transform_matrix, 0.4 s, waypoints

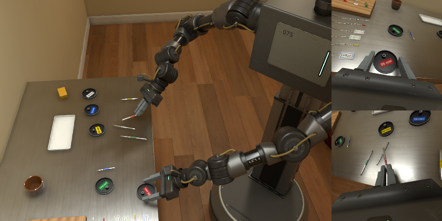R 429 -496 926, 69 -19 -70, -41 -90 -16, 5. L 674 -223 900, 55 -66 -52, -77 -64 0, 65. Camera 1123 257 1961, -53 -46 -71, -65 76 -1
right matrix: 0.601 -0.412 0.685 0.429 -0.395 -0.898 -0.193 -0.496 0.695 -0.155 -0.702 0.926; gripper: 0.005
left matrix: 0.330 -0.767 0.549 0.674 -0.396 -0.641 -0.658 -0.223 0.857 0.000 -0.516 0.900; gripper: 0.065

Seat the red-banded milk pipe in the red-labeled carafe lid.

right matrix: 0.369 -0.607 0.704 0.488 -0.851 -0.525 -0.007 -0.436 0.374 -0.597 -0.710 0.958; gripper: 0.000
left matrix: 0.332 -0.767 0.549 0.675 -0.397 -0.641 -0.657 -0.223 0.856 0.000 -0.517 0.899; gripper: 0.059
